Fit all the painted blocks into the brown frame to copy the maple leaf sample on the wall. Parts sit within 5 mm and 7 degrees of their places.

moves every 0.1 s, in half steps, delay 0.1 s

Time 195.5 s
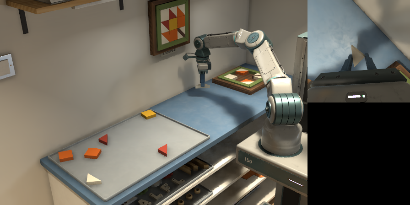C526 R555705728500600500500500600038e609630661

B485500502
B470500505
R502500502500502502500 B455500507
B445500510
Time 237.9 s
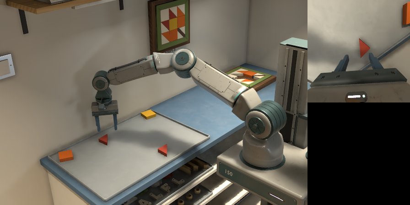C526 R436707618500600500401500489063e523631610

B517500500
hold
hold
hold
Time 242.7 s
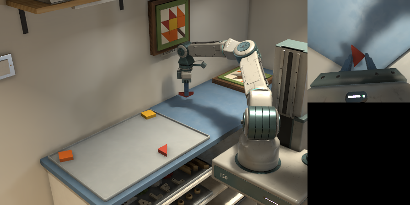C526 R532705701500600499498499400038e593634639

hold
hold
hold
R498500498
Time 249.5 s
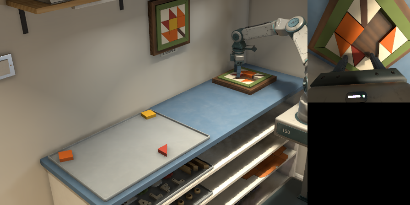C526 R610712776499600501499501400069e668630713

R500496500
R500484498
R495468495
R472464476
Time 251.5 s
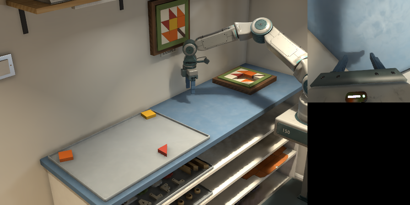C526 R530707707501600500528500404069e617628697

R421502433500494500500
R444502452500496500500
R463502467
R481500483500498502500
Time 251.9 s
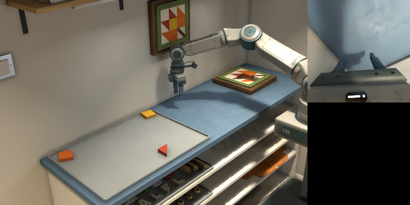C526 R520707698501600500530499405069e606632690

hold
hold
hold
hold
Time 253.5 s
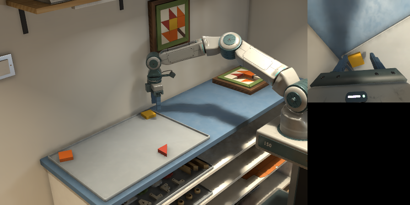C526 R488707668500600500531500405069e574632660

B573500500
B575500500
B576500500
B577500500
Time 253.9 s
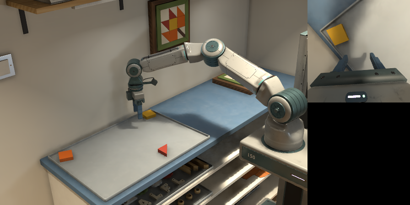C526 R466707647500600500531500405069e552632640

B578500500
B578500500
B576500501
B574500500
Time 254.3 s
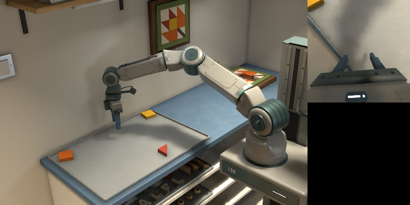C526 R441707623500600500531500405069e529632618

B571500500
B568500500
B564500500
B559500500
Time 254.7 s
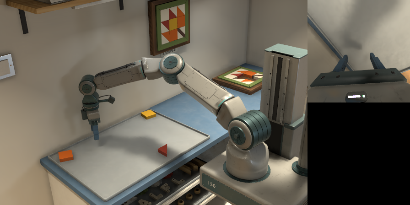C526 R423707606500600500531500405069e509632598

B554500500
B549500500
B543500500
B536500500
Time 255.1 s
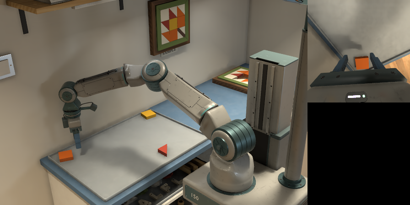C526 R408707592500600500531500405069e494632584

B529500500
B522500500
B515500500
B508500500
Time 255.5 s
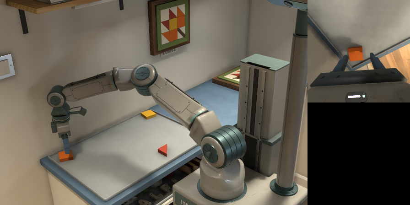C526 R401707585500600500531500405069e487632577

hold
hold
R496510511
R490522518
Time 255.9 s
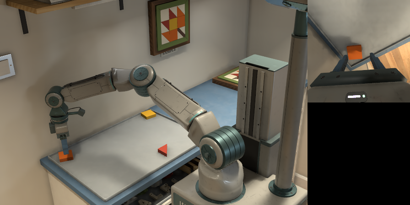C526 R400708585500600500531500405069e486633577

R490538518
R494546513500498500500
R497538507
R498524502
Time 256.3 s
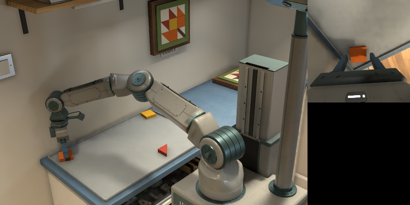C526 R399716588500600500532499405069e484639577

R500508500
hold
hold
R500500500
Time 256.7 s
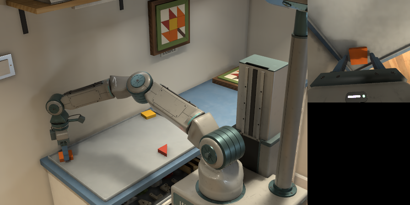C526 R399717588500600500532500405069e484639578

R500500500500500500482
hold
hold
hold
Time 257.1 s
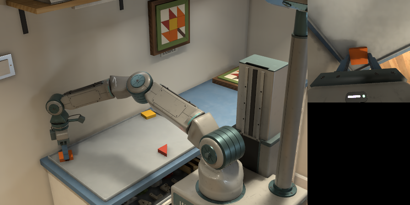C526 R399717588500600500532500405055e484639578

hold
R500500500500500500495e497490492
Re496484488
Re494480485
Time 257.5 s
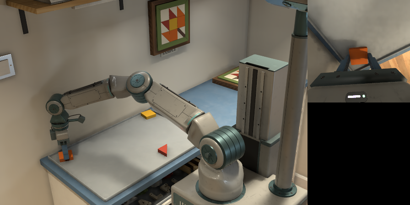C526 R399717588500600500532500405055e483638576

R500488500
R500472500
R517450504500502500500
R542438508500504500500
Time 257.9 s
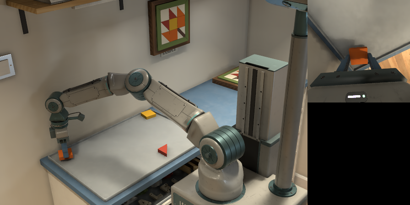C526 R401710589500600500531500405055e484633575

R573448530500512500500
R599468554500522500500e592450547
R617488567498532500500
R625494568498536500500
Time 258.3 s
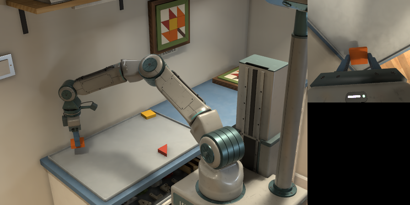C526 R421705600499600500514500401055e502622583

R627498562500538498500
R626500560500542498500
R624500560500544498500
R625498562500546500500
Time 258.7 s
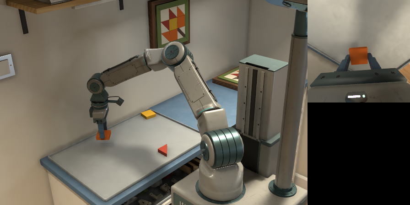C526 R447704612500600500485500401055e522613588

R625500562500546500500
R627500562500546500500
R627500562500546498500e591486503
R627498562500544500500
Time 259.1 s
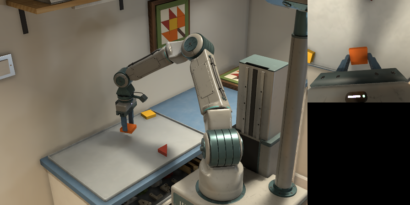C526 R472704625500600500454500411055e540608588

R627500562500540500500
R624500560500538500500e567486488
R615502556500532498500e540478482
R600500550500524498500e515472476
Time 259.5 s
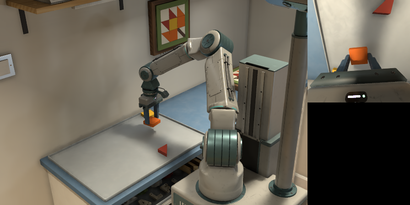C526 R497705637500600500433500426055e554605586

R576498537500516498500e499474478
R554498526500510500500e494482485
R531500516500506500500e495490493
hold
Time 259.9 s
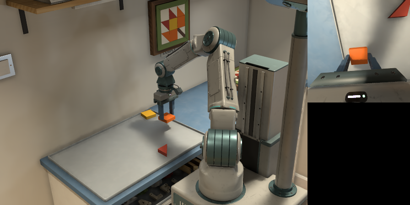C526 R507704642500600500428500430055e554601583

hold
hold
hold
hold
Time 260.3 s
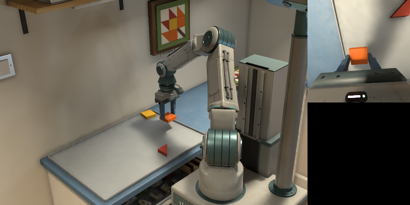C526 R507705642500600500428500430055e554601583

hold
hold
hold
hold
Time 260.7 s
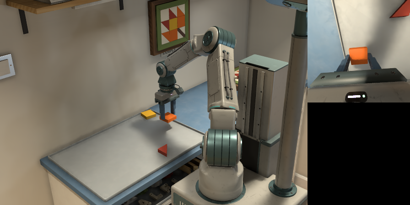C526 R507705642500600500428500430055e554601583

Re485492494
Re474486490
hold
hold
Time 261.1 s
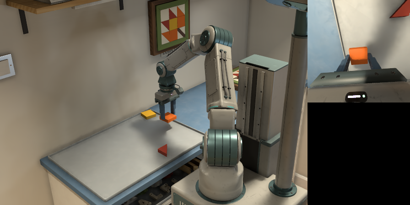C526 R507705642500600500428500430055e551599582

hold
hold
hold
B499500500
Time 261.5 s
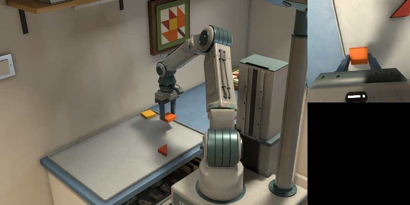C526 R507705642500600500428500430055e551599582

B495500500
B488500500
B480500500
B472500500
